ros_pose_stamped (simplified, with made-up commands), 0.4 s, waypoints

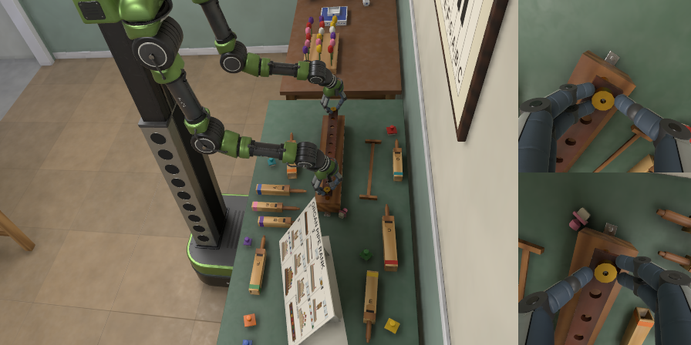R 532 -181 125, 0 0 -100, -91 -41 0, 27, tips 0 -22 144, 12 21 146, -12 22 146. L 532 275 125, 0 -1 -100, 90 44 0, 22, tips 0 20 144, 12 -20 146, -12 -18 146. Base. Camera 634 -1222 1481, -21 62 -76, 98 16 -14
right_pose: {position: {x: 0.5320, y: -0.1814, z: 0.1254}, orientation: {x: -0.839, y: 0.545, z: -0.001, w: 0.000}}
right_gripper: {position: 0.0267}
right_thumb: {thumb_x: 0.0000, thumb_y: -0.0224, thumb_z: 0.1443}
right_index: {index_x: 0.0115, index_y: 0.0212, index_z: 0.1460}
right_middle: {middle_x: -0.0115, middle_y: 0.0217, middle_z: 0.1464}
left_pose: {position: {x: 0.5318, y: 0.2748, z: 0.1250}, orientation: {x: 0.527, y: 0.850, z: -0.002, w: 0.002}}
left_gripper: {position: 0.0217}
left_thumb: {thumb_x: 0.0000, thumb_y: 0.0199, thumb_z: 0.1438}
left_index: {index_x: 0.0115, index_y: -0.0198, index_z: 0.1459}
left_middle: {middle_x: -0.0115, middle_y: -0.0181, middle_z: 0.1457}
base: {forward: 0.0000, left: 0.0000, turn_left: 0.000}

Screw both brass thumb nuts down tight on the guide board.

right_pose: {position: {x: 0.5318, y: -0.1808, z: 0.1272}, orientation: {x: -0.980, y: 0.197, z: -0.002, w: 0.000}}
right_gripper: {position: 0.0296}
right_thumb: {thumb_x: 0.0000, thumb_y: -0.0233, thumb_z: 0.1449}
right_index: {index_x: 0.0115, index_y: 0.0221, index_z: 0.1460}
right_middle: {middle_x: -0.0115, middle_y: 0.0223, middle_z: 0.1464}
left_pose: {position: {x: 0.5310, y: 0.2751, z: 0.1272}, orientation: {x: 0.176, y: 0.984, z: 0.000, w: 0.001}}
left_gripper: {position: 0.0257}
left_thumb: {thumb_x: 0.0000, thumb_y: 0.0218, thumb_z: 0.1438}
left_index: {index_x: 0.0115, index_y: -0.0218, index_z: 0.1459}
left_middle: {middle_x: -0.0115, middle_y: -0.0211, middle_z: 0.1457}
base: {forward: 0.0002, left: 0.0000, turn_left: 0.000}
